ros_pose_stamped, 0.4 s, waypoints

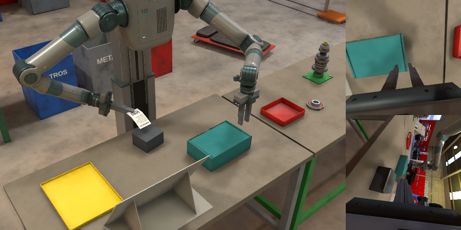R 219 -223 154, 75 63 -21, 16 14 98, 0. L 624 166 156, 0 -1 -100, -2 100 -1, 34. Base. Camera 1640 -1025 1266, -66 49 -57, 60 80 -1
right_pose: {position: {x: 0.2191, y: -0.2227, z: 0.1535}, orientation: {x: 0.329, y: 0.705, z: 0.569, w: 0.267}}
right_gripper: {position: 0.0003}
left_pose: {position: {x: 0.6239, y: 0.1664, z: 0.1561}, orientation: {x: -0.012, y: 1.000, z: -0.003, w: 0.002}}
left_gripper: {position: 0.0341}
base: {forward: 0.0000, left: 0.0000, turn_left: 0.000}

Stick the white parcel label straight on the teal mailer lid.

right_pose: {position: {x: 0.3328, y: -0.1326, z: 0.1864}, orientation: {x: 0.354, y: 0.687, z: 0.574, w: 0.271}}
right_gripper: {position: 0.0000}
left_pose: {position: {x: 0.6239, y: 0.1667, z: 0.1560}, orientation: {x: -0.012, y: 1.000, z: -0.004, w: 0.003}}
base: {forward: 0.0001, left: 0.0000, turn_left: 0.000}
